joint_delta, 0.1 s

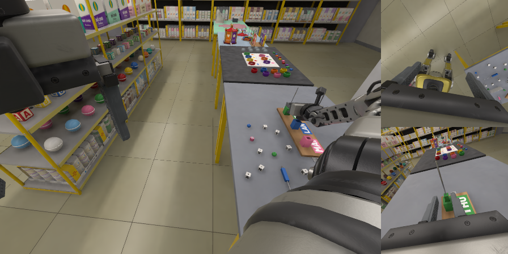R joints -28 87 -29 52 -74 -25 20, 307 -843 83, 67 -65 -35, -70 -72 0, 31. L joints 122 12 -81 104 -55 96 -83, 278 -22 369, 0 0 -100, 0 -100 0, 110. Torso joints 470. Base. Camera 105 -54 502, 59 -48 -65, -63 -78 0

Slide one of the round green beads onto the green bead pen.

R393650357652656354553500 L501501501500501501499500 T499 B500500500
